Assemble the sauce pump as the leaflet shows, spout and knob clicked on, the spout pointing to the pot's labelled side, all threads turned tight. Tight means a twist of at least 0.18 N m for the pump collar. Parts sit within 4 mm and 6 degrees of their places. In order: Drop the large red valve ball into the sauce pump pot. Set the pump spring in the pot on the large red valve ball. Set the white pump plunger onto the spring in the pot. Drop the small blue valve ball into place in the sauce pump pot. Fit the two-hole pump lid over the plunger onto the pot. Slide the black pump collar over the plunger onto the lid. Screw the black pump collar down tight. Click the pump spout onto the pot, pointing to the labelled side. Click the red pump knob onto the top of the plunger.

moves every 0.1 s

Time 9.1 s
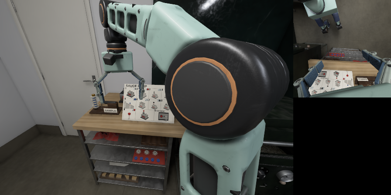C524 R475545349500600500403500478138e521506281

hold
R500499500
R500495500e500494500
R500489500e500488500
R500484500e500483500
R500479500e500481500
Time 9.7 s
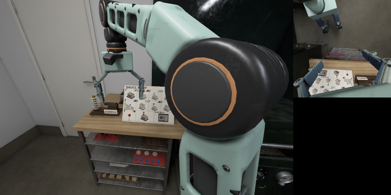C524 R475544349500600500403500478138e521506281

R500475500e499480502
R500476500e499480502
R500478500e500480501
R500479500e500480500
R500481500e500480500
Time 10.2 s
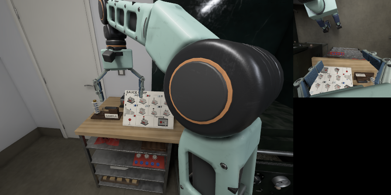C524 R475543349500600500403500478138e520506282

R500481500e500480500
R500479500e500480500
R500481500e500480500
R500481500e500480500
R500481500e500480500
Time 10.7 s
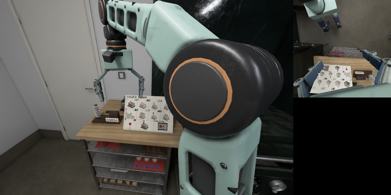C524 R475543349500600500403500478138e520506282

R500480500e500480500
R500480500e500480500
R500480500e500480500
R500481500e500480499
R500481500e500480499
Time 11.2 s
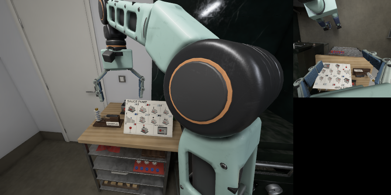C524 R475543349500600500403500478138e520506281

R500480500e500480500
R500480500e500480500
R500481500e500480500
R500485500e501480498
R500489500e501482497
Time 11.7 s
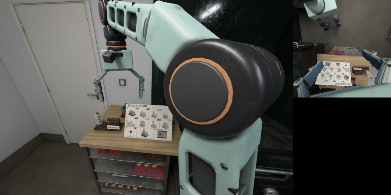C524 R475544349500600500403500478138e520506281

Re501490498
hold
hold
hold
R500499500
hold
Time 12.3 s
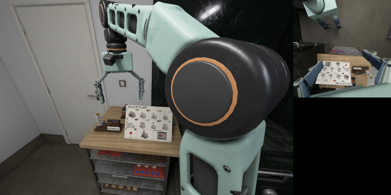C524 R475545349500600500403500478138e521506281

B503502499
B509506495
B517511491
B524515487
B532520483
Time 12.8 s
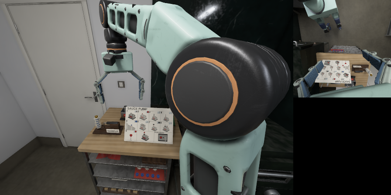C524 R475545349500600500403500478138e522506279

B539524479
B544528476
B548530474
B552532473
B555534471
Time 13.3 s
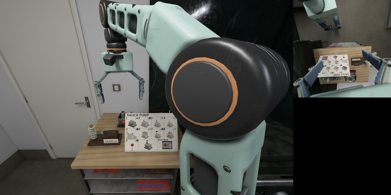C524 R475545349500600500403500478138e523506278

B556535470
B556535470
B555533471
B553532471
B550531473
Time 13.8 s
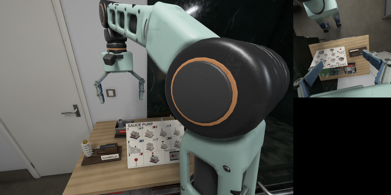C524 R475545349500600500403500478138e523506278

B546529475
B540525479
B534521482
B527517485
B519513489
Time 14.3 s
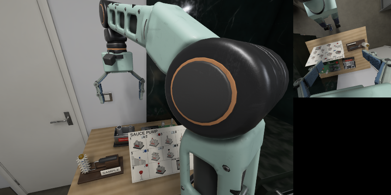C525 R475545349500600500403500478138e522506280

B511508494
hold
hold
R501500500500500500460 B500500500
R503504504500500500460
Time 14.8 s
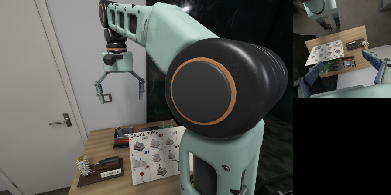C524 R475545349500600500403500478134e520506281

R507509509501501500460
R515517515501502500460
R522524521502503501460
R525530527502503501460
R528533530503503500460
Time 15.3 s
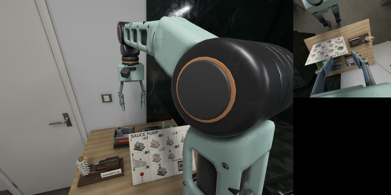C524 R485557360499600503402500482066e523506281

R529534530503504500465
R529534529503504500500
R528534529503503500500
R528534530503503500500
R528533530503504500500
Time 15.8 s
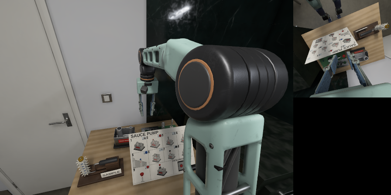C524 R501576377499600507401500489038e525507287

R529534529503504500500
R529534530503504500500
R528534530503504500500
R528534530503503500500
R529534530504503500500
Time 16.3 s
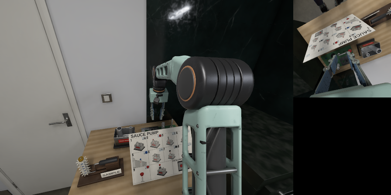C524 R517595394499599512400500496038e528511299

R528533529504504500500
R528534529503504500500
R528534530503504500500
R528534530503504500500
R527534530504504499500
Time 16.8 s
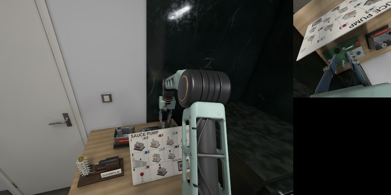C524 R532614410500599517400499503038e533520313

R525534531504504499500
R524536531504504499500
R523537531504504500500
R521537532504505500500
R518538533505506499500
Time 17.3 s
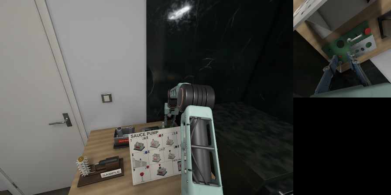C524 R544634428502597522401500512038e537533329

R516539533505506499500
R515540533505506499500
R514540533505506499500
R513539532505506499500
R512536530505505499500
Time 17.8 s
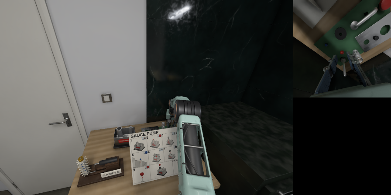C524 R553656445507595529403500523038e539554343

R510532527505505499500
R507523520504504499500
R503513513
R501505506
R500501502501501500500
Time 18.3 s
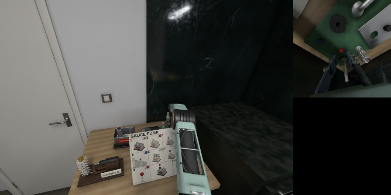C524 R556665453509594532404500527038e539569349

hold
hold
R500504501
R499509502
R499515502
